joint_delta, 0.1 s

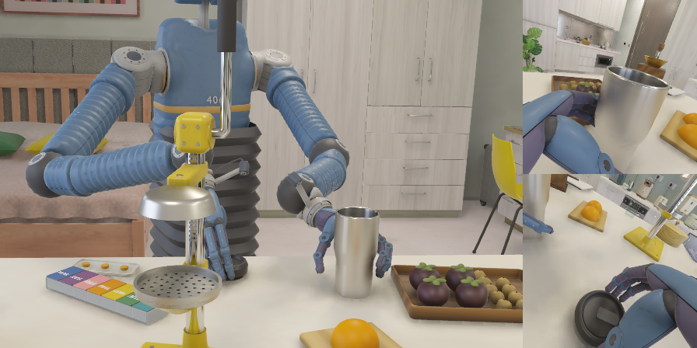R joints 55 39 -46 87 -144 73 -117, 908 -302 22, 12 25 -96, 91 -41 1, 95, tips 15 -13 141, 23 96 142, 6 97 142, -10 97 137. L joints 65 -2 -60 51 -14 -59 138, 1076 -129 50, 76 -41 -51, -53 -84 -10, 93, tips 15 12 141, 23 -96 142, 6 -96 142, -10 -96 137. Torso joints 397. Camera 1976 -766 461, -87 44 -22, 44 90 2

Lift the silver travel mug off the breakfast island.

R502497494495494503498501t500500500i500500500m500500500r500500500 L520489466462515516530501t500500500i499500500m500500500r500500500
